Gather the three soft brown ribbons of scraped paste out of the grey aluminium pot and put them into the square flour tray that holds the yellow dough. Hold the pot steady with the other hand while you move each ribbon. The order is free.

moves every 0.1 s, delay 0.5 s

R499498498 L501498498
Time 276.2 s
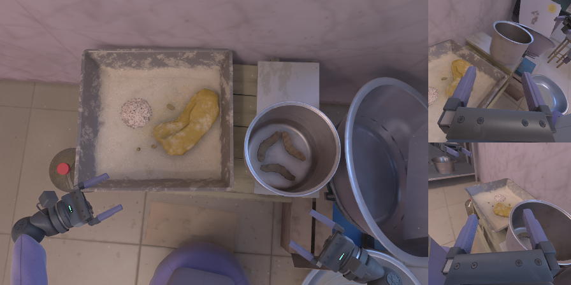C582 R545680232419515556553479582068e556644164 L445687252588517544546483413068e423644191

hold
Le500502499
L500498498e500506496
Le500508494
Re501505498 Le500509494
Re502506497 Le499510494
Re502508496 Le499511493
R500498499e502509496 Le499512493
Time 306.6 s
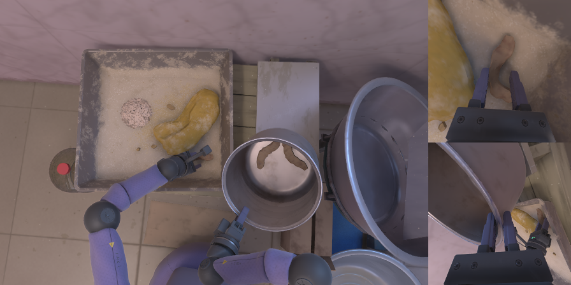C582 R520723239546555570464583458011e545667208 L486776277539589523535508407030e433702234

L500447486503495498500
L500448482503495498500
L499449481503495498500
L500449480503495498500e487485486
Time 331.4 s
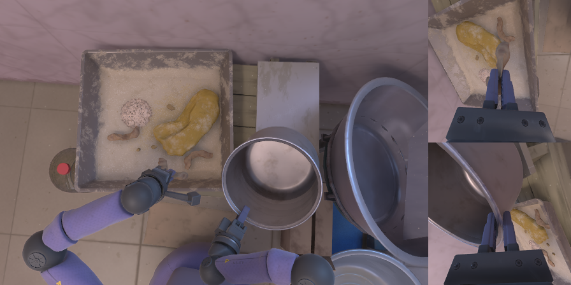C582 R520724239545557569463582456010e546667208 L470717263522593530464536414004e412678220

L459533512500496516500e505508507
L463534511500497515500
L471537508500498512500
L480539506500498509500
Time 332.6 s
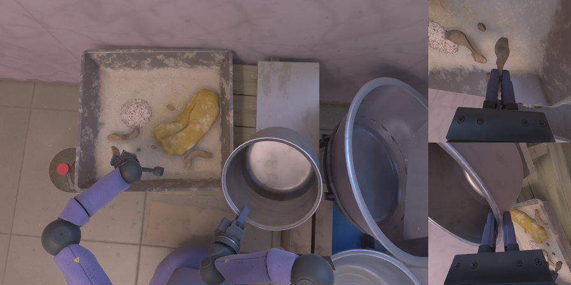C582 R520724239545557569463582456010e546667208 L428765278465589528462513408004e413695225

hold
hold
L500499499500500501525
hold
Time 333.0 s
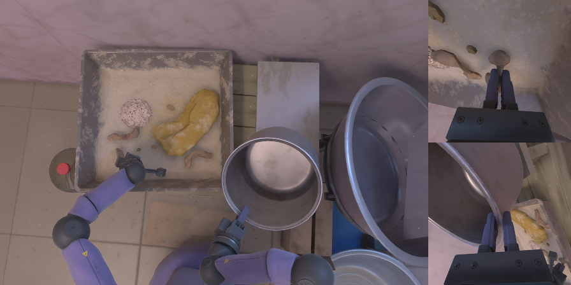C582 R520724239545557569463582456010e546667208 L428775278465589528462513409004e416702227

hold
hold
hold
hold
hold
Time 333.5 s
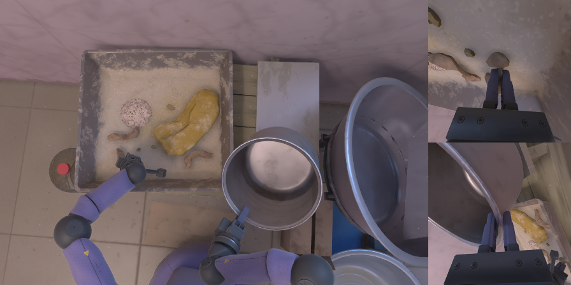C582 R520724239545557569463582456010e546667208 L428776277464589528462513409004e416702227

hold
hold
L501499499
L502498499
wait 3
R504495504499500502500 L500488498
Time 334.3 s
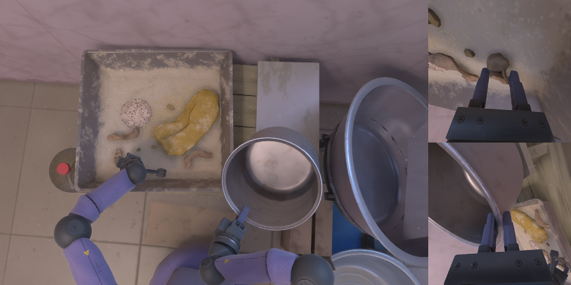C582 R520724239545557569463582456010e546667208 L428776277464589528462513409029e416702227

R508491509496500505500 L500477498
R511490511495500506500 L501468498
R511490511494500506500 L501463498501500499520
R510490511494500505500 L501461496502500498500
R510491510495500505500 L502460493503501497500
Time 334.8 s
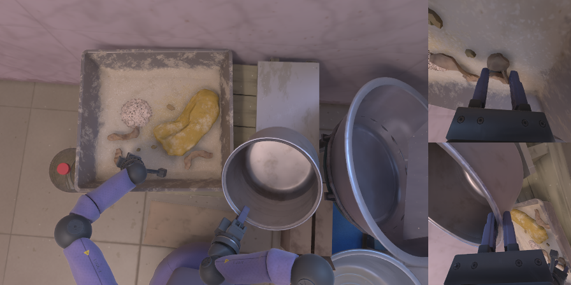C582 R520724239545557569463582456010e546667208 L428776277464589528462513409029e416702227

R509492509495500505500 L503460490504501496500
R508494508495500505500 L504461487506501495500
R507495507496500504500 L504463486507501494500
R506496506497500503500 L504465486506501493500
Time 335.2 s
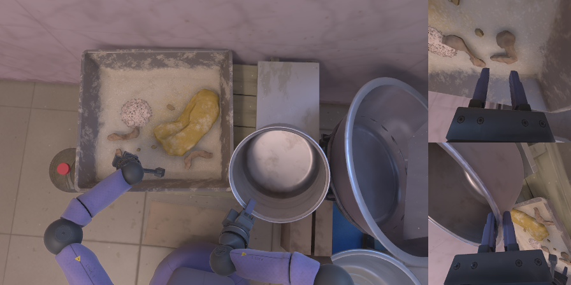C582 R524720244538569562455572447010e556667202 L428763277465589529462514409031e412696224

R506497505498501503500 L504472489505501494500
R506497505498500503500 L503481492504501496500
R506497505497500503500 L501490495
R506498506497500503500
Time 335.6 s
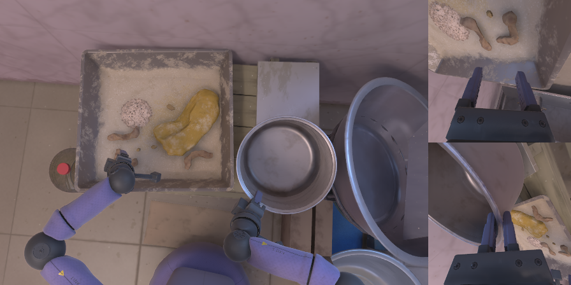C582 R528718248531579553449561440010e562668199 L430746273471589535461523411049e405691217

R506498505497500503500
R505498504497500503500
R504499502 L501499499
hold
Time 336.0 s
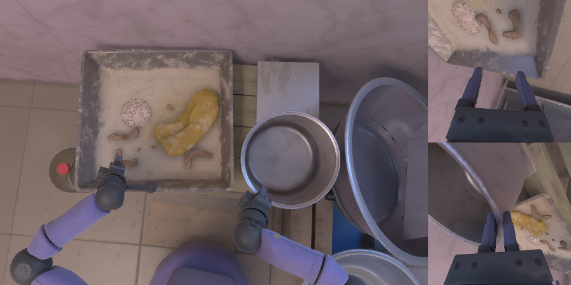C582 R531717251526584547445553435010e565670197 L431734268480588543462534414049e399690209

hold
R501500500
hold
R501500499501501499530
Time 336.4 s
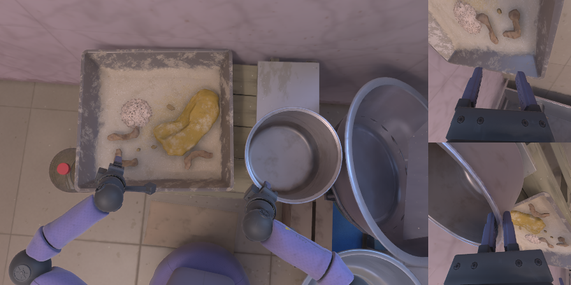C582 R533716254521588542443546432010e566670197 L431733268480588543462534414049e399690209

hold
hold
hold
hold
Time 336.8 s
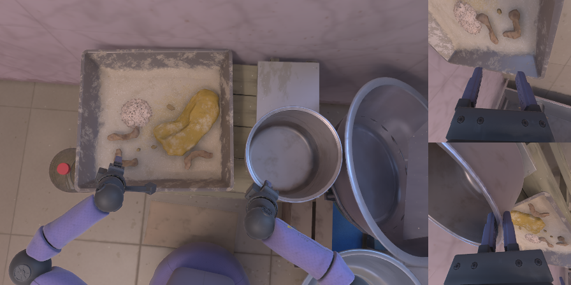C582 R533716254521588542443546432010e566671197 L431733268480588543462534414049e399690210

hold
hold
hold
R500498498501500500505
